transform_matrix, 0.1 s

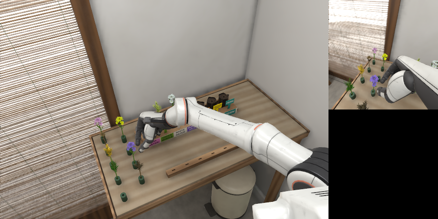R 580 293 130, -8 47 -88, 100 8 -5, 4, tips 21 48 176, 23 84 178, 9 62 106, -14 57 93, -31 55 85. Base. Camera -79 356 918, 70 -19 -68, -33 -94 -8
matrix: -0.048 0.996 -0.079 0.580 0.876 0.080 0.475 0.293 0.479 -0.046 -0.877 0.130; gripper: 0.004; thumb: 0.021 0.048 0.176; index: 0.023 0.084 0.178; middle: 0.009 0.062 0.106; ring: -0.014 0.057 0.093; little: -0.031 0.055 0.085
base: 0.000 0.000 0.000

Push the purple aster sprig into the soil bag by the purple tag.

matrix: -0.048 0.996 -0.079 0.578 0.877 0.080 0.474 0.308 0.479 -0.046 -0.877 0.111; index: 0.023 0.085 0.178; ring: -0.015 0.057 0.093; little: -0.030 0.056 0.084
